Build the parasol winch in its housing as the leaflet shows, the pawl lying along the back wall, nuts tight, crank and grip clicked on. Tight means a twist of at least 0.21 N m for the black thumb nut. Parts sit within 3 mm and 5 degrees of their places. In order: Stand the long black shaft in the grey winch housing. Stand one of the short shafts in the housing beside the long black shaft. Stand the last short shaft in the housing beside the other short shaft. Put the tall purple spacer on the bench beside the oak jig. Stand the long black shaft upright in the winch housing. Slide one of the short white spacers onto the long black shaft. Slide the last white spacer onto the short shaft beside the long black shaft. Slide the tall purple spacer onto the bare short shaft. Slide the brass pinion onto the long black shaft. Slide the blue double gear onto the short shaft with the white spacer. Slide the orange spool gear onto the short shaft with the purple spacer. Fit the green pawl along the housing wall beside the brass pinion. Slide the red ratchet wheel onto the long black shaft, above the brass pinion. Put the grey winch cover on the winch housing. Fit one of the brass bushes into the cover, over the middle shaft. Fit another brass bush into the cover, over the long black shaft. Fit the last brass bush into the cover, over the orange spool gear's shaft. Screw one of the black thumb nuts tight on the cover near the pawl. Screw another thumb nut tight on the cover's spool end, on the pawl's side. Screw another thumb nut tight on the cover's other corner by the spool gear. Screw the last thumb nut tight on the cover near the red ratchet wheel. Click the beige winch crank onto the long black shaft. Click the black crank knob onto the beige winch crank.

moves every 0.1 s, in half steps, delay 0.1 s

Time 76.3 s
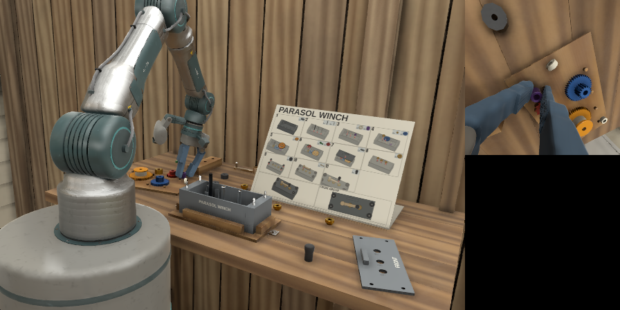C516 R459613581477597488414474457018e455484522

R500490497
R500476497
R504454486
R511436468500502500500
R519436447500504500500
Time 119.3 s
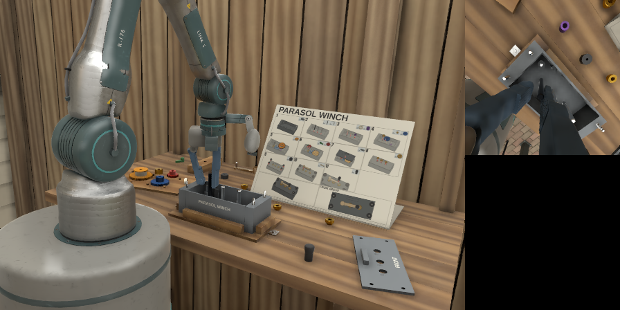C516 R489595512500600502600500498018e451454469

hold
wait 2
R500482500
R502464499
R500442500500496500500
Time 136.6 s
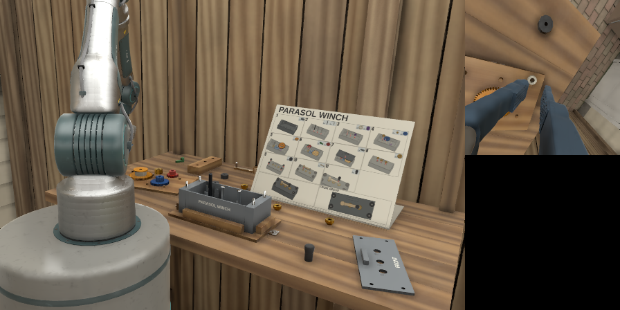C516 R402603573476597508408474530026e426468506

hold
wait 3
R501510494
R499522493
R500536490
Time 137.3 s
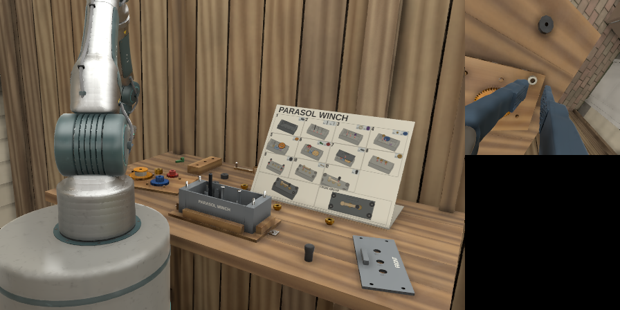C516 R402604573476597508408474531026e426468507

R500542490
R499536493
R499524496
R500514497
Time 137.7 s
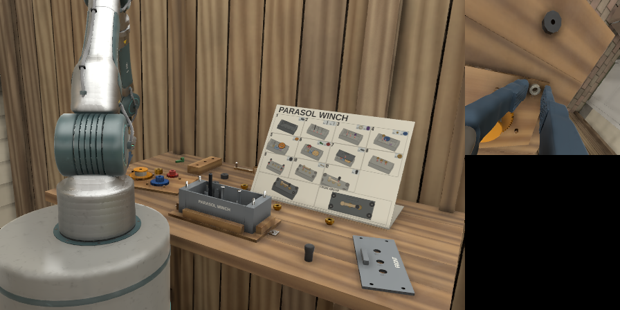C516 R402613571476597508408474530026e425472512

R499510496
R497510497
hold
hold
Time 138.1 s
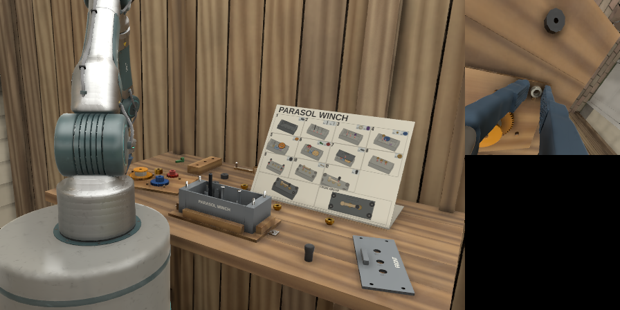C516 R402614571477597508408475531025e425473512

R497510497500500503497
hold
R496510498501500504495
hold
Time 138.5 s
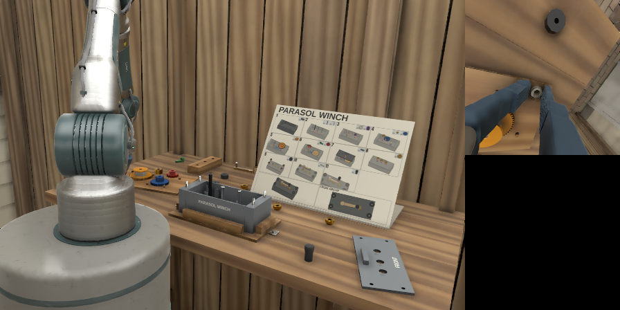C516 R403614571477597507408476531022e425473513

hold
hold
R496506498501500502497
hold
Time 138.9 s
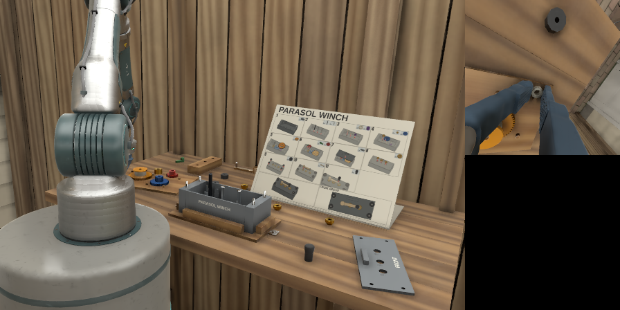C516 R403614571476597508408475531019e425473513

R496506498500500503497
hold
R496506498501500502500
hold
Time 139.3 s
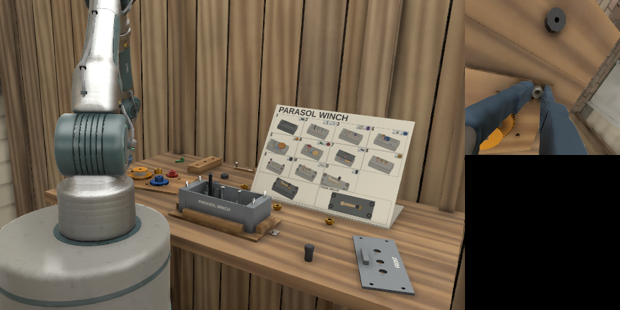C516 R402614571476597508408475531018e425473513

hold
R497488497
R501468494
R520444484501506502500
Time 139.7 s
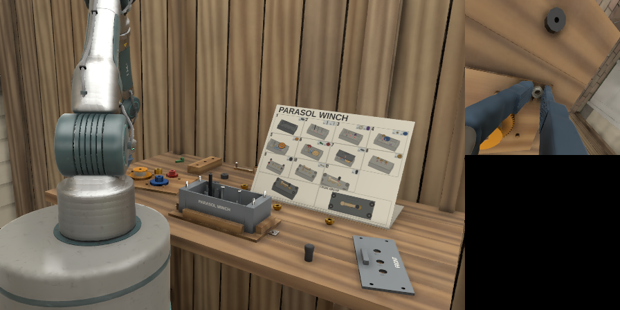C516 R402614571476597508408475531018e425473512

R546430468501514502500
R570440454500520500500
R585458447500524500500
R593470443500524500500
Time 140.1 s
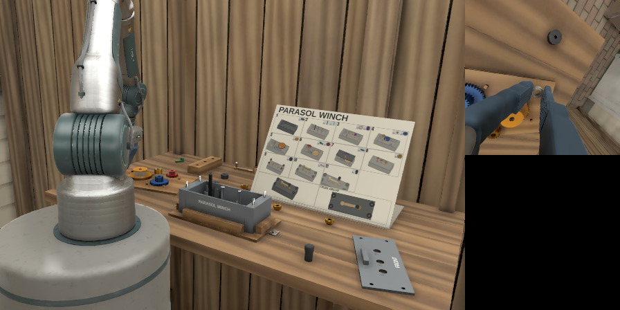C516 R411602566476597511412474539018e430464500

R593470440499526498500
R595470439499526498500
R595472439499526498500
R598474439499528498500
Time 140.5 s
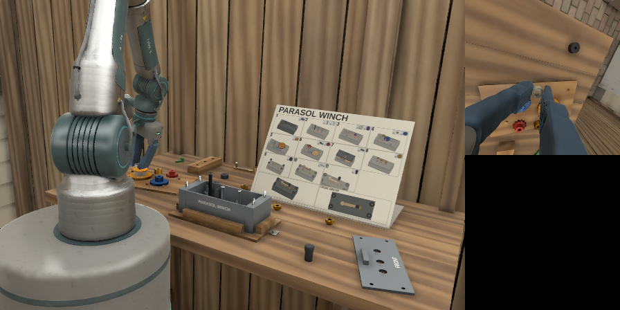C516 R431595554478596515421473555018e438457486

R598474439499530498500
R598476439497530497500
R598478439497528497500
R599478441499530498500
